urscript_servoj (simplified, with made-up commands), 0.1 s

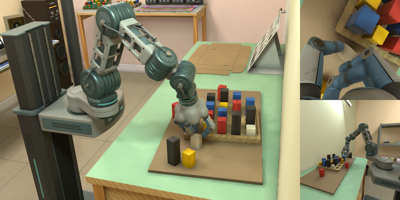R joints 33 -9 20 111 -34 50 10, 552 -97 921, 5 37 -93, 99 -13 0, 38, tips 0 -29 158, -16 0 128, 0 28 157, 22 0 96. Torso joints 571. Base. Camera 803 -1115 1536, -34 84 -42, 94 35 -7
servoj([0.5739, -0.1575, 0.3497, 1.9406, -0.5960, 0.8727, 0.1752])
rq_move(195)
set_thumb([0.000, -0.029, 0.158])
set_index([-0.016, 0.000, 0.128])
set_middle([0.000, 0.028, 0.157])
set_ring([0.022, 0.000, 0.096])
set_torso([0.571])
set_base([0.000, 0.000, 0.0000])

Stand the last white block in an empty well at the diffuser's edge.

servoj([0.5736, -0.1638, 0.3772, 1.9584, -0.5648, 0.8321, 0.1420])
set_thumb([0.000, -0.029, 0.157])
set_index([-0.019, 0.000, 0.125])
set_ring([0.023, 0.000, 0.099])
set_base([0.000, 0.000, -0.0004])
